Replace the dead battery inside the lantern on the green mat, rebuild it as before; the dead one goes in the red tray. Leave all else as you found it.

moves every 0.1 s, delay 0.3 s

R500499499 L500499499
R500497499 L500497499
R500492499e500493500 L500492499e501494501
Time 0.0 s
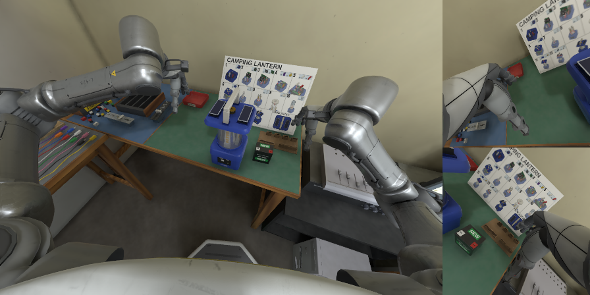C551 R568596344500600500507500600104t509490633i525612635m507613635r489613631e623603284 L462579371500600500492500400104t509510633i525388635m506387635r489387631e379557318 E505550

R500485499e500486500 L500485499e501486500
R500478498e500480501 L500478498e501480501
R500473498e499477504 L500473498e501478501
R500474499e499477503 L500474499e501479501
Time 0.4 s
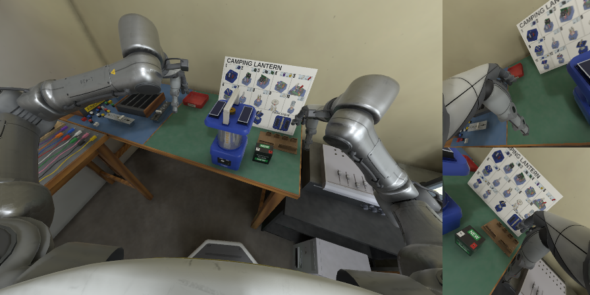C551 R568595344500600500507500600104t509490633i525612635m507613635r489613631e623604284 L462579371500600500492500400104t509510633i525388635m506387635r489387631e379557318 E505550

R499478500e499479501 L500478499e501480501
R499478499e500479500 L500479499e501480501
R500477499e500478500 L500477499e501479500
R500478499e500478499 L500477499e501479500
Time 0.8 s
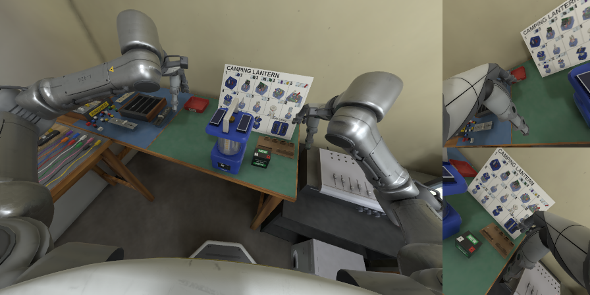C551 R568594344500600500507500600104t509490633i525612635m507613635r489613631e623603285 L462577371500600500492500400104t509510633i525388635m506387635r489387631e379557318 E505550

R500478499e500478499 L500477498e501479500
R500476498e500477500 L500476498e501478500
R500476498e500477501 L500476499e501478501
R500478499e500479500 L500478499e501480500
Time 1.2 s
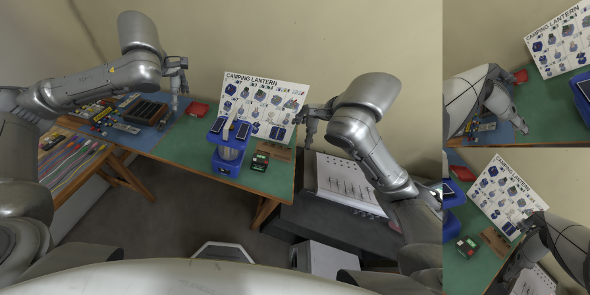C551 R568594344500600500507500600104t509490633i525612635m507613635r489613631e623602285 L462578370500600500492500400104t509510633i525388635m506387635r489387631e379556318 E505550

R500480499e500480499 L499481499e500481500
R500485499e500483496 L500485499e500483499
R500491499e500490497 L500491499
hold
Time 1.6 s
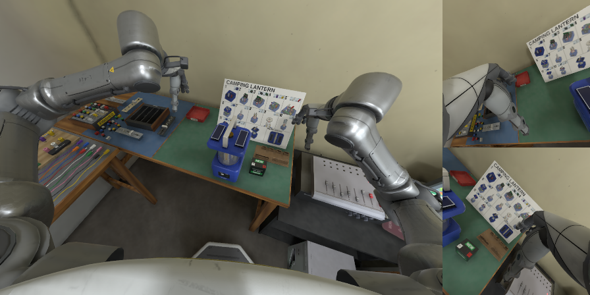C551 R568594344500600500507500600104t509490633i525612635m507613635r489613631e623603285 L462578370500600500492500400104t509510633i525388635m506387635r489387631e379557318 E505550

hold
hold
hold
R500498499
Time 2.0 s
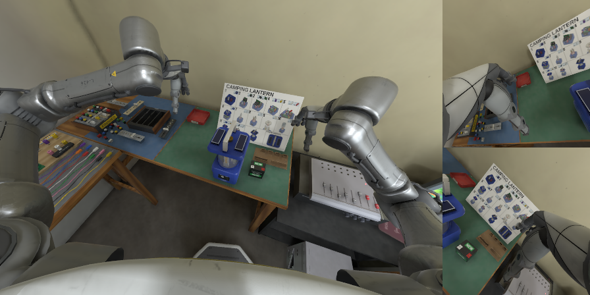C551 R568596344500600500507500600104t509490633i525612635m507613635r489613631e624603283 L462579370500600500492500400104t509510633i525388635m506387635r489387631e379557318 E505550

R500495505501501503500e506493500 L500498498500503500500
R501492513502502506500e511486499 L501499498500506500500
R499488521504503510500e514481498 L502499498500509500500
R495484525505504514500e514480499 L503499498500513500500
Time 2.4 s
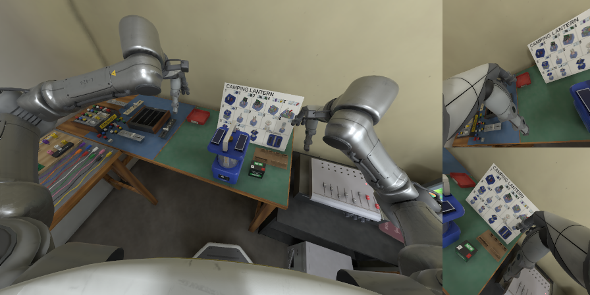C551 R568596344500600500507500600104t509490633i525612635m507613635r489613631e623603284 L462579370500600500492500400104t509510633i525388635m506387635r489387631e379557318 E505550

R489482523506504517500e507486502 L504498497500517500500
R482481520506505518500e496500507 L504499497500520499500
R475481515506505519500 L505499496500523499500
R469481511506505519500 L505499496501525500500
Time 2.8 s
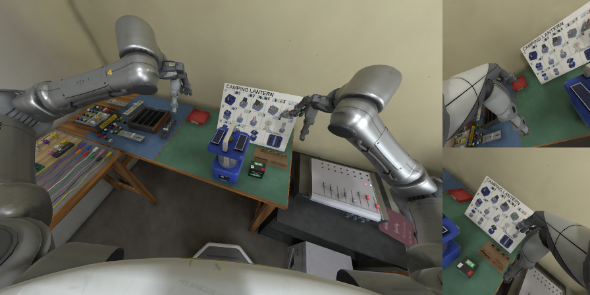C551 R566591353484599505512497599104t509490633i525612635m507613635r489613631e629596283 L463579370500600499476499403104t509510633i525388635m506387635r489387631e377557317 E505550

R467484507506505520500 L505499497501526500500
R466486506506505520500 L506499497500527499500
R469491507505504520500 L506498496499527499500
R473494510505504520500 L506499496500527500500
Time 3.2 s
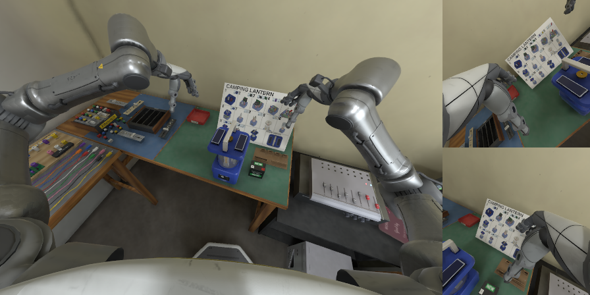C551 R556584360462592513519494598104t509490633i525612635m507613635r489613631e624598287 L465579369500600500449500414104t509510633i525388635m506387635r489387631e374557314 E505550

R477499512505504520500 L507499496500527500500
R481502513505504520500 L507499496500526500500
R484504515505504521500 L506499497500524500500
R486506516505504520500 L505498497500522500500
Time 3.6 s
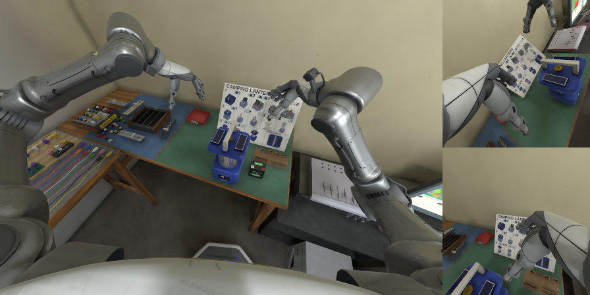C551 R541579365436573523528494596104t509490633i525612635m507613635r489613631e613608290 L468579368500600500417500444104t509510633i525388635m506387635r489387631e374557313 E505550

R488507515504504519500 L505498497500518500500
R490508514504503517500 L504499497500515500500
R493507511503503513500 L503500497500511500500
R496505508502502509500 L502499498500508500500
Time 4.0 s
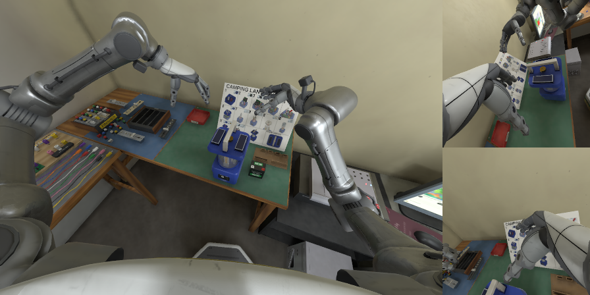C551 R534580372420551531535497594104t509490633i525612635m507613635r489613631e601622285 L470579367500600500403500475104t509510633i525388635m506387635r489387631e377557316 E505550

R498502504501501505500
R500500501501501502500
hold
hold
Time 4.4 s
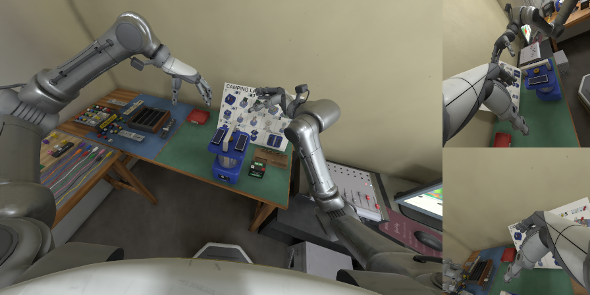C551 R531582377413535535538501593104t509490633i525612635m507613635r489613631e591630280 L471579367500600500400500490104t509510633i525388635m506387635r489387631e379558318 E505550

R500499498
hold
R500498498 L501499498
R500498497
L501498498
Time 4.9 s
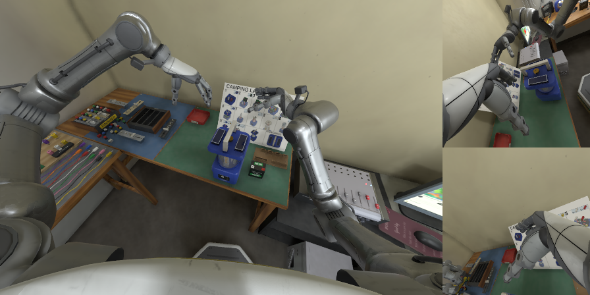C551 R531582377413534536538500592104t509490633i525612635m507613635r489613631e590631280 L471579367500600500400500490104t509510633i525388635m506387635r489387631e380558318 E505550

hold
hold
hold
B500502498
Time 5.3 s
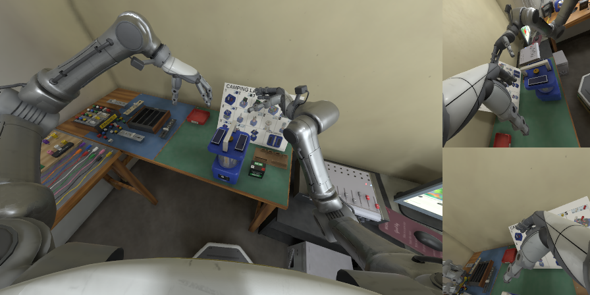C551 R530582376413535536538500592104t509490633i525612635m507613635r489613631e590631280 L472579366500600500400500490104t509510633i525388635m506387635r489387631e380558319 E505550

B499510493
B498520486
B497532479
B497542472
B497551466
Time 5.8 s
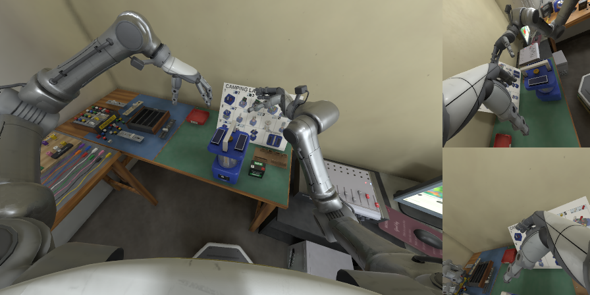C551 R530582376413534536538500592104t509490633i525612635m507613635r489613631e589631280 L471579366499600500401499490104t509510633i525388635m506387635r489387631e379557318 E505550

B497557461
B496562457
B496567454
B496569453
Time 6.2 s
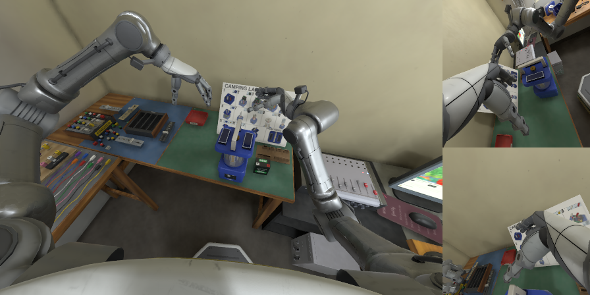C551 R530582376413534536538500592104t509490633i525612635m507613635r489613631e592631282 L471579366500600500401500490104t509510633i525388635m506387635r489387631e381558317 E505550

B496569454
B496567454
B496563457
B497558460
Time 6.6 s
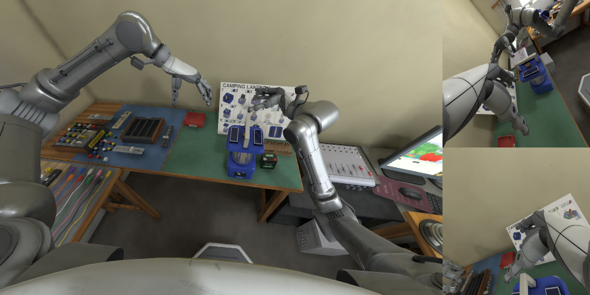C551 R530582377413534536538500592104t509490633i525612635m507613635r489613631e592631282 L472579366500600500400500490104t509510633i525388635m506387635r489387631e382558317 E505550

B497552465
R502499499 B497543470
B497534477
B498523484
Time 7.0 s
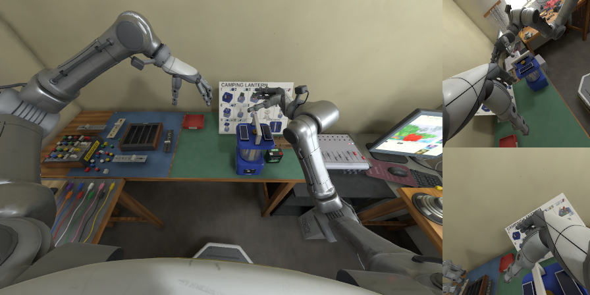C551 R531582377413535536538500592104t509490633i525612635m507613635r489613631e593631281 L472579367500600500400500490104t509510633i525388635m506387635r489387631e382558317 E505550

B499512492
hold
hold
hold
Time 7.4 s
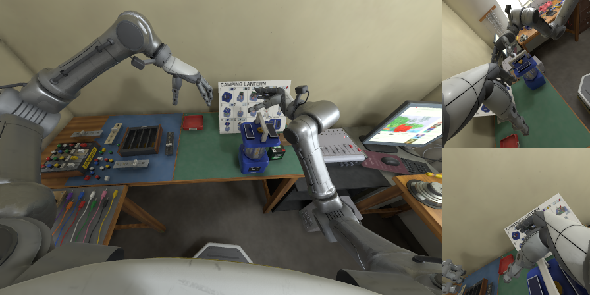C551 R531582376413535536538500592104t509490633i525612635m507613635r489613631e592631280 L472579366500600500400500490104t509510633i525388635m506387635r489387631e381557318 E505550

hold
hold
hold
hold
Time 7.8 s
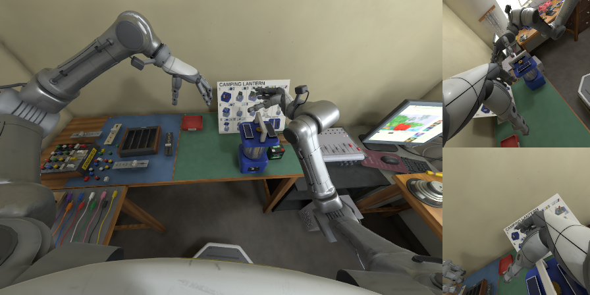C551 R530582376413534536538500592104t509490633i525612635m507613635r489613631e589631280 L471579366500600500400500490104t509510633i525388635m506387635r489387631e379557319 E505550

hold
E501498
E507490
E514481
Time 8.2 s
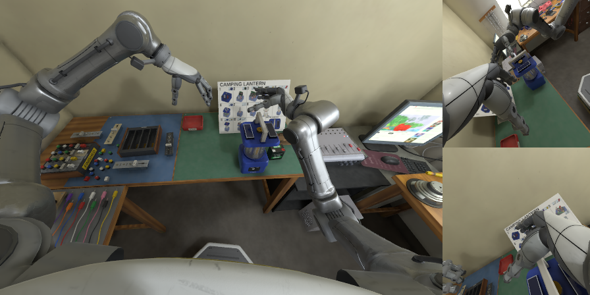C551 R530582376413535536538500592104t509490633i525612635m507613635r489613631e590631280 L472579366500600500400500490104t509510633i525388635m506387635r489387631e380557318 E505550

E515480
hold
hold
hold
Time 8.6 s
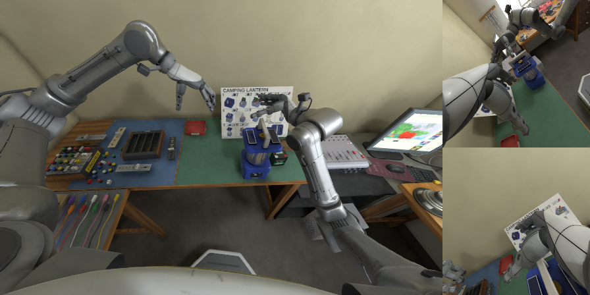C549 R533582375414535538540500591104t509490633i525612635m507613635r489613631e591631278 L474579367500600500400500492104t509510633i525388635m506387635r489387631e382558321 E506549

hold
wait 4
Lr499511501
Lr499545493
Li501500500r500563468
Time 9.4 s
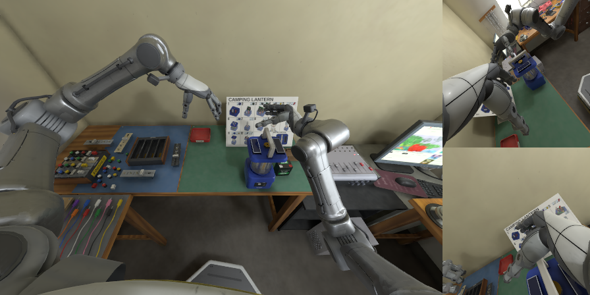C546 R539583374416535541544500590104t509490633i525612635m507613635r489613631e593632274 L479580367500600500400500496104t509510633i525388635m506387635r489387631e385559324 E508546

Lr501552444
Lr502523451
hold
Lr500500492
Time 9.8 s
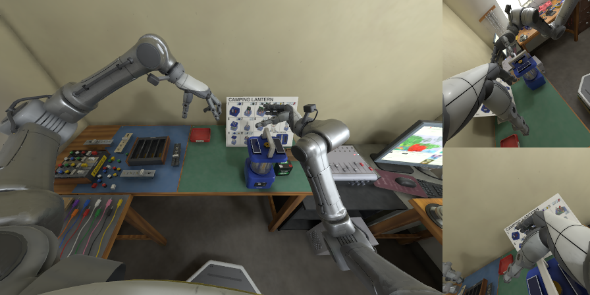C546 R539583373416535541544500590104t509490633i525612635m507613635r489613631e593632274 L479580367500600500400500496104t509510633i525388635m506387635r487445611e385559324 E508546

Lt500498501i500501500
R501494498 L504500497t501494501i500504501m500504500
R503486496 L510500494t501491501i500507501m500507500
R512484489501500501500 L519501490500501500500t502490500i500510500m500510500
